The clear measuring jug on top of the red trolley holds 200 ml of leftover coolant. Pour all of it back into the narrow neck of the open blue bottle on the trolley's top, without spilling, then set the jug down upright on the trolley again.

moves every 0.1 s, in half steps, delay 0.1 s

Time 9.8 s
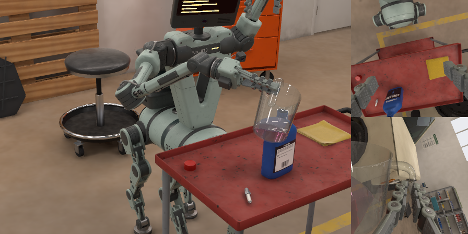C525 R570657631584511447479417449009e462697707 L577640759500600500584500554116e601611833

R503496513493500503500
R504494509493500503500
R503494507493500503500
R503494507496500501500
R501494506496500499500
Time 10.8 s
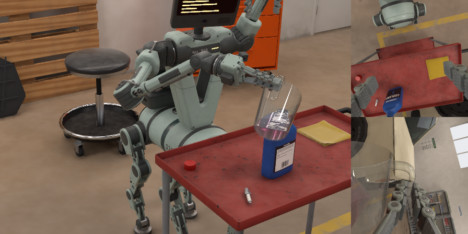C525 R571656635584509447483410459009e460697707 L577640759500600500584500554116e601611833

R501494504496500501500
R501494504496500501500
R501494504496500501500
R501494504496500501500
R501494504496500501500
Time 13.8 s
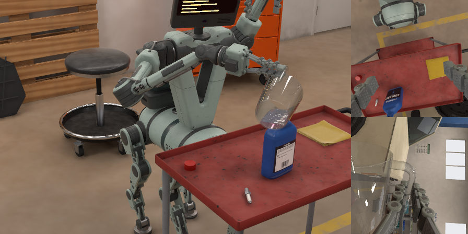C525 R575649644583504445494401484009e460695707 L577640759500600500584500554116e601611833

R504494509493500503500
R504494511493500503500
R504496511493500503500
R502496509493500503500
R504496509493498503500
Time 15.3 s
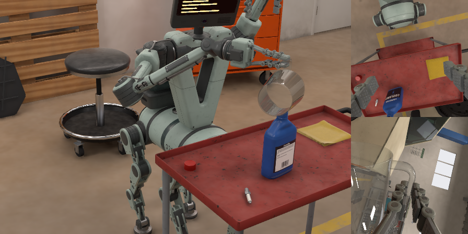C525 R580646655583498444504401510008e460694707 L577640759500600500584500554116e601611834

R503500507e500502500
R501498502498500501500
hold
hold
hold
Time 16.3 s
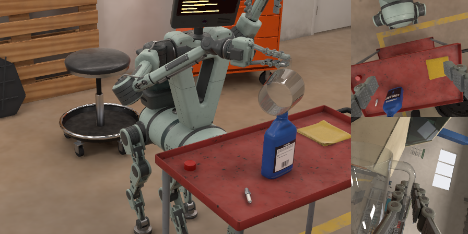C525 R579645654583499445503400506008e460693707 L577640759500600500584500554116e601612833

R459512445545498482500
R455520455547498482500
R451530472547496482500
R447540488547494482500
R446554504549492485500
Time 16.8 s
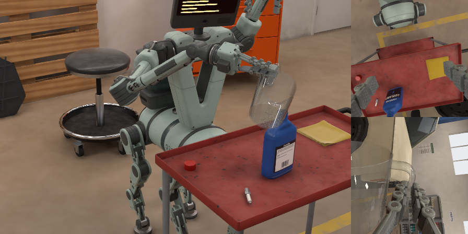C525 R568650641586508449487408463008e456694708 L577640759500600500584500554116e601612833

R448564521549492485500
R449574535548492487500
R450582548548490487500
R452588555546490488500
R458590558541490491500
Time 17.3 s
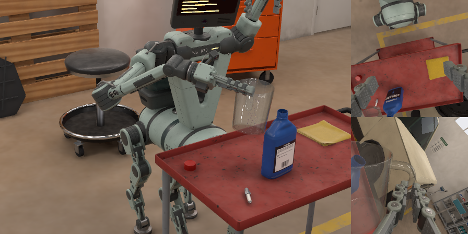C525 R554666647590516460479434427008e438702716 L577640759500600500584500554116e601612833

R464592557539492493500
R468594556539492493500e435496549
R475596556538494495500
R478596550536494494500
R484592541532496495500
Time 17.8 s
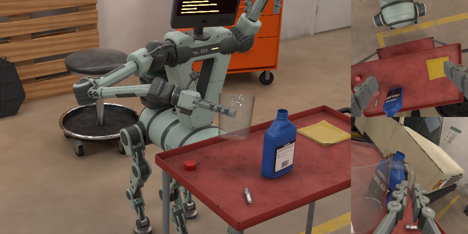C525 R543694664595519474480473406008e419703729 L577640759500600500584500555116e601612833

R488584532528496496500
R494574527525496498500
R496562518521498497500
R497552512515500497500
R499542506511500498500
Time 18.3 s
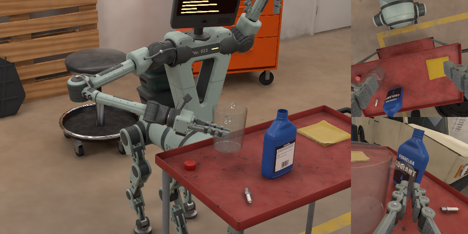C525 R540716672596520483482499402008e414704735 L577640759500600500584500554116e601612833

R499528504
R500518502504500501500
R500508502
hold
R500502500
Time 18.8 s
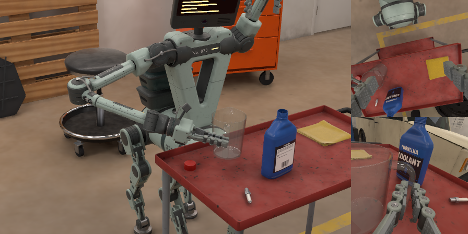C525 R540723673596521483482504402008e414706736 L577640759500600500584500554116e601612833

hold
hold
hold
hold
hold
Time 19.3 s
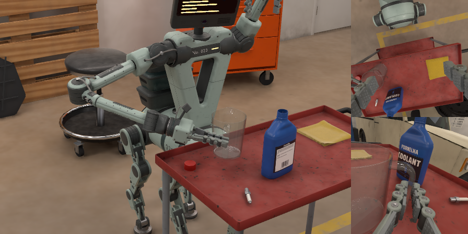C525 R540723673596521483482504402008e414706736 L577640759500600500584500554116e601612833

R500500500500500500517
hold
hold
R500500500
hold
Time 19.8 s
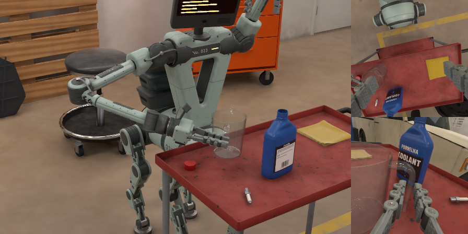C525 R540723673596521484482505402016e414706736 L577640759500600500584500554116e601612833

hold
R496500501
R479496503
R457490507
R438484510500498500500
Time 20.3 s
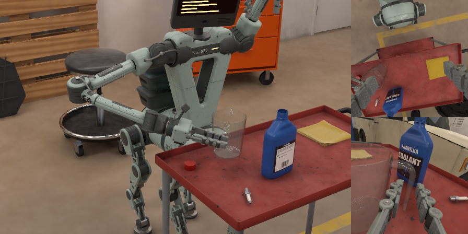C525 R538723673596521483482505402026e412704737 L577640759500600500584500554116e601612833

R427482514e470382534
R416472515e478370542
R407460513
R419460512
R441466507
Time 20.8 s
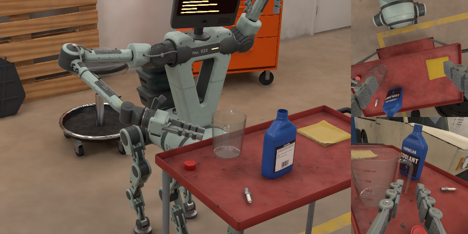C525 R517716677596521484483505402026e405675748 L577640759500600500584500555116e601612833

R469480503500500500500
hold
hold
R500502500
hold
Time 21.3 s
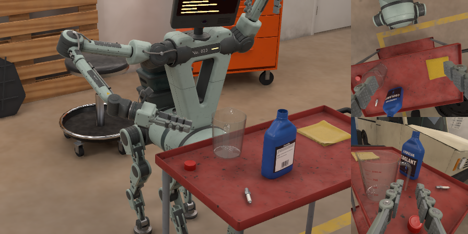C525 R509711678596521483482504402026e404667753 L577640759500600500584500554116e601612833

hold
hold
hold
hold
hold
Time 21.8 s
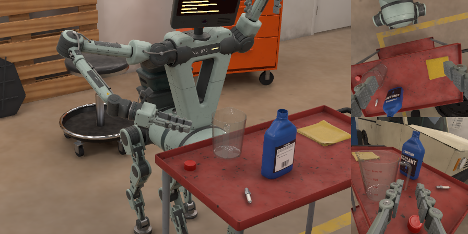C525 R509711678596521484482504402026e404668753 L577640759500600500584500554116e601612833

hold
hold
hold
hold
hold
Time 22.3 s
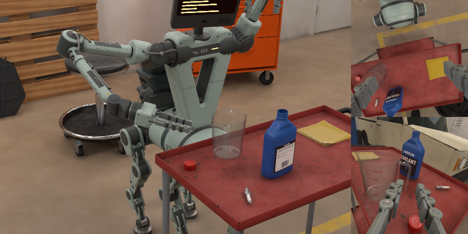C525 R509711678596521484482504402026e404668753 L577640759500600500584500554116e601612833

hold
hold
hold
hold
hold
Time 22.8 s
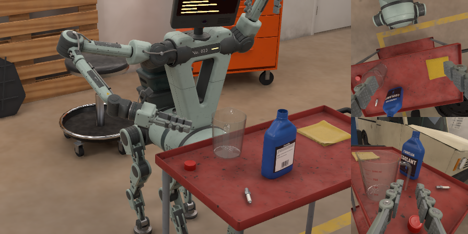C525 R509711678596521484482504402026e404668753 L577640759500600500584500554116e601612833

done
